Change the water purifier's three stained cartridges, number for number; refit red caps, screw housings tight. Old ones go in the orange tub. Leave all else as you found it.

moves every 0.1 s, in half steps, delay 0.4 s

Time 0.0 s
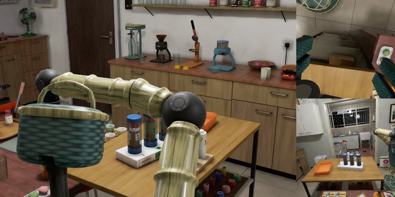C516 R418626545500600500426500567112e522575484

hold
R500498500
R500492500e500492500
R500482500e500482500
R500474500e500474500
R500468500e500468500
R500462500e500462500
R500454500e500458500
R500448498e498456498
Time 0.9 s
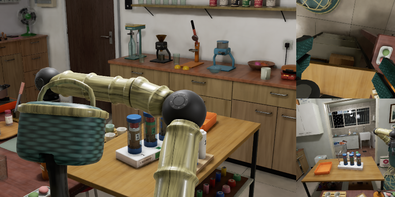C516 R418624545500600500426500567112e522573484

R500454498e498458498
R500460500e500462500
R500462502e500462502
R500460500e500460500
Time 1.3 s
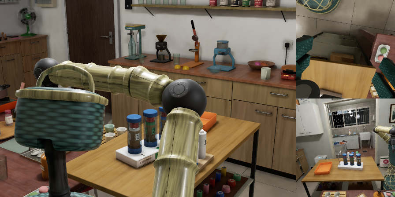C516 R418616545500600500426500567112e522565484

R500462500e500460500
R500460498e500460500
R498462500e500460500
R498458500e500460500
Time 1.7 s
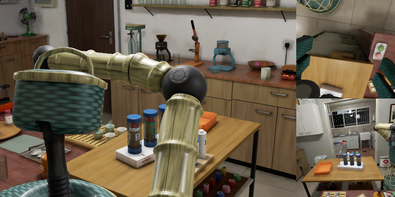C516 R418606545500600500426500567112e522556484

R500460500e500460500
R500462500e500460500
R500458500e500460500
R500458500e500460500
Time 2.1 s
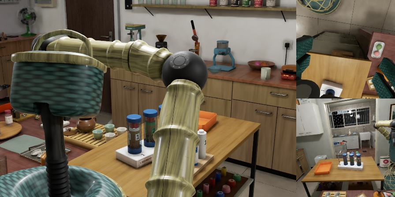C516 R418597545500600500426500567112e522547484

R500462500e502460500
R500460500e500458500
R500458500e500458500
R500458498e500460500
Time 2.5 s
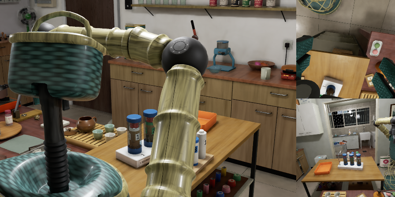C516 R418588545500600500426500567112e522538484

R500460498e500460500
R500460500e500460500
R500460500e500460500
R500460500e500460500
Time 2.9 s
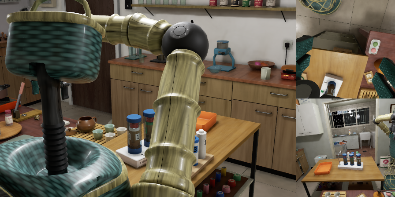C516 R418579545500600500426500567112e522529484

R500462500e500462500
R500462500e500462502
R500460500e500460500
R500460500e500460500
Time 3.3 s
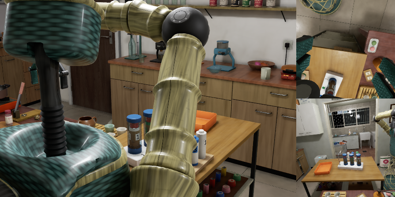C516 R418570545500600500426500567112e522520484

R500460500e500460500
R500462500e500460500
R500464500e500460502
R498470500e502462502
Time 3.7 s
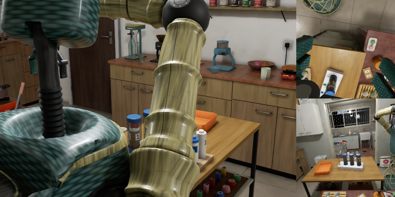C516 R418563545500600500426500567112e522512484

R498480498e502474502
R500488498e502486500
R502496500
hold
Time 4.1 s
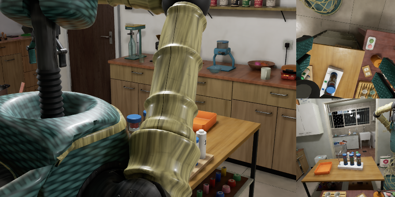C516 R418553545500600500426500567112e522503484

hold
hold
B500500499
B503500493
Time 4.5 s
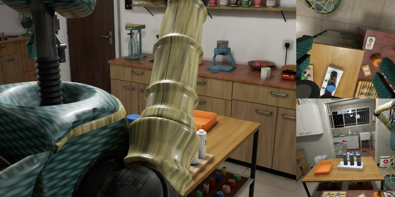C516 R418551545500600500426500567112e522499484

B507500484
B511500473
B515500463
R504498501 B518499454
B521499447
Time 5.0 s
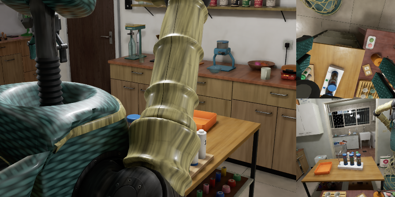C516 R420551546500600500427500568112e523499484

R502498498 B525499440
B528498433
R504500501 B530498427
B531498425
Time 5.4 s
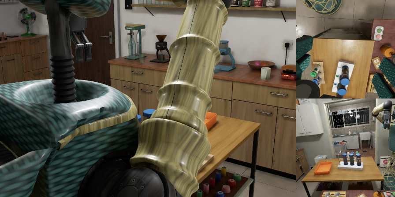C516 R442551553500600500436500577112e535499479

B532498423
R498498498 B533497420
B532497420
B531497424
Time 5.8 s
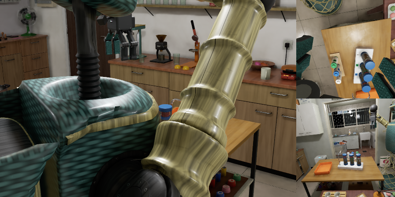C516 R481551559500600500453500588112e555499468

B531498428
B529498433
B527498434
B524498442
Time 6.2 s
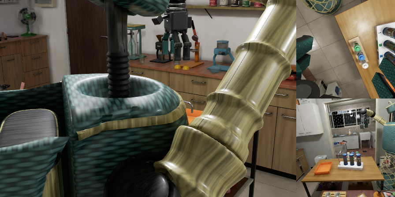C516 R526551555500600500476500597112e576499449

B520499451
B517499459
R495500503 B514499467
R497500504 B509499477
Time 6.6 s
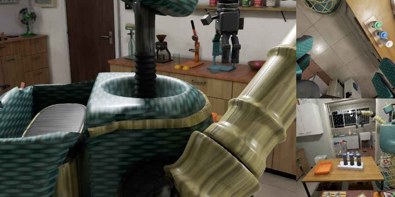C516 R563551543500600500497500600112e590499428

R498500502 B505499487
B503499496
B506499506
R500500502 B513499516
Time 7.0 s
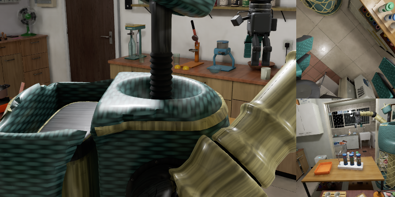C516 R582551533500600500508500600112e597499414

B522500526
R506502501 B529500536
B536501545
R500500502 B542502553
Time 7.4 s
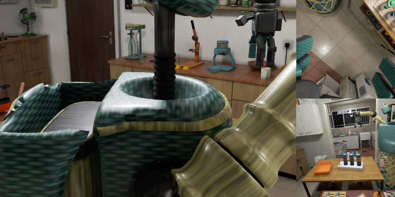C516 R584550533501600500509500600112e598499413

B549503560
B554503564
R502500502 B559504569
B562504573
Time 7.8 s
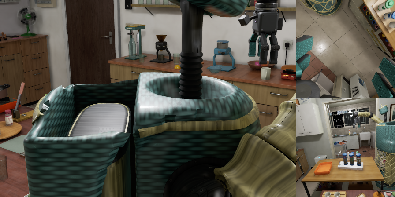C516 R587550541500600500498500600112e612499422

B566505575
B568505579
R502502502 B570506579
B570506579
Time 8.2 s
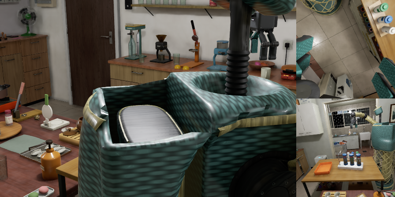C516 R588550556500600500479500598112e635499444

B570506577
B567505573
B564505570
B562505569
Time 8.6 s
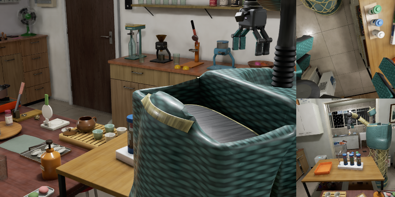C516 R585550575500600500456500590112e657499476

B558505563
B553504557
R498500500 B547503549
B540503543
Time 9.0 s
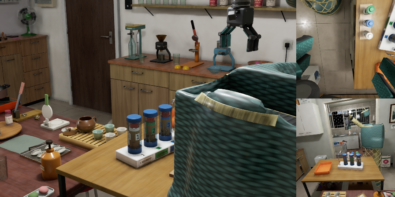C516 R579550593500600500437500577112e672499513

B534502537
B527502528
R500498498 B520502521
R501498496 B512501512
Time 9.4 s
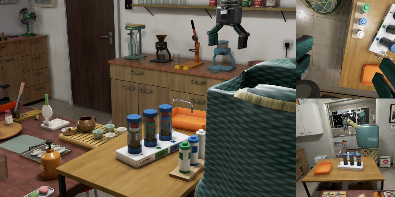C516 R573551605500600500424500565112e678499544

R501498496 B505501505
B500501506
B500501513
B500501523
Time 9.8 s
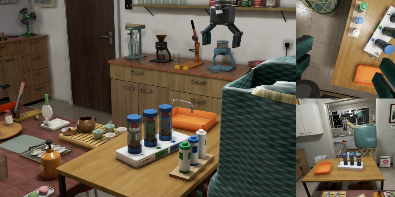C516 R568551611500600500419500559112e678499561

R498502502 B501501530
B501501536
B502501542
B502501549
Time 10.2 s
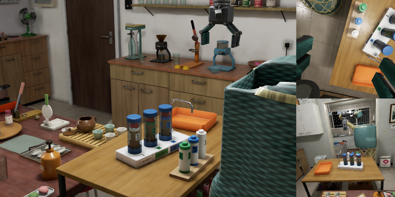C516 R566550610500600500418500557112e678499563

R498500502 B502501554
B503502560
R498500498 B503502566
B503502568
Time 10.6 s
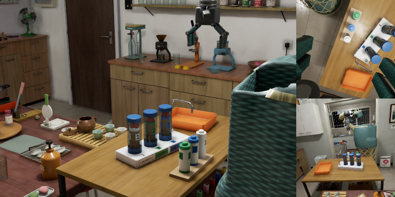C516 R552550604500600500412500547112e669499571

B503502573
R498500498 B503502576
B503502579
B503502581
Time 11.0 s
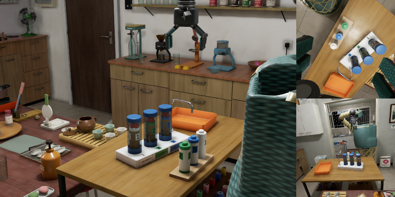C516 R530551593500600500404500529112e653499581

B503502581
B503502581
B503502581
B503502580
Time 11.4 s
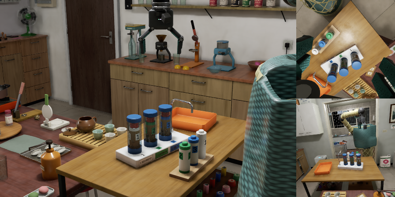C516 R507551572500600500400500505112e629499590

B503502577
B503502575
B502502571
B502502566
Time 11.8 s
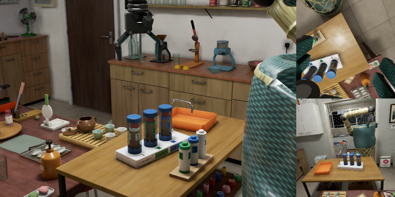C516 R490551545500600500402500481112e603499593

B502502563
B501502557
R500500502 B501503551
B501503545
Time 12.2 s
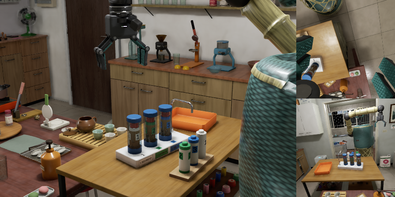C516 R479551518500600500409500459112e579499590

B500503537
B499503530
R502498500 B499503524
B499503517
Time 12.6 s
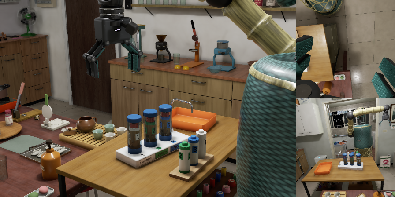C516 R476551497500600500417500444112e561499584

R499500504 B499503509
hold
hold
hold
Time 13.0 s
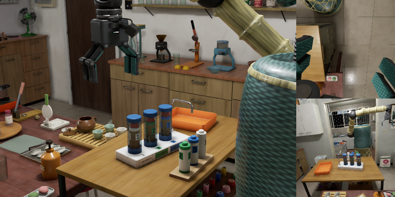C516 R476550486500600500422500438112e552499580

hold
R500500498
hold
hold
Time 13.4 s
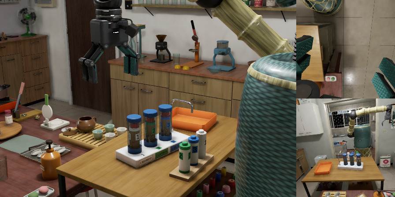C516 R476551486500600500422500437112e551499579

R502510521500538500461 B500500500
R503522545500578500500
R504532572500590500500e550464528
R507540589500590500500e556466537
R506544595500590500500e556468537
